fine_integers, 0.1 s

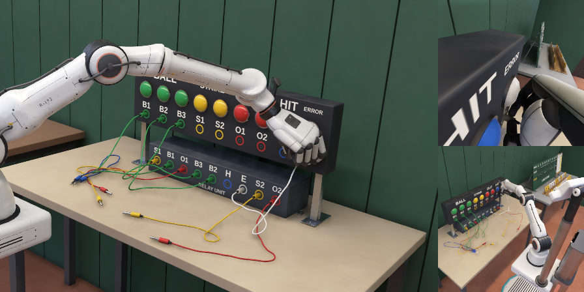R 803 -485 195, 44 1 -90, 4 -100 0, 0, tips 20 49 154, 26 77 158, 9 64 89, -15 61 80, -31 59 73. Base. Camera -699 -1234 755, 78 55 -30, 60 -80 7
80302,-48504,19492,-30556,-697,-7041,0,1980,4942,15406,2601,7732,15752,901,6396,8867,-1477,6090,7992,-3115,5901,7258,0,0,0

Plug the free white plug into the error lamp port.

80273,-48513,19407,-30545,-764,-7003,252,2003,4791,15421,2601,7932,15752,895,6398,8887,-1510,6124,7942,-3044,5897,7271,14,-2,3
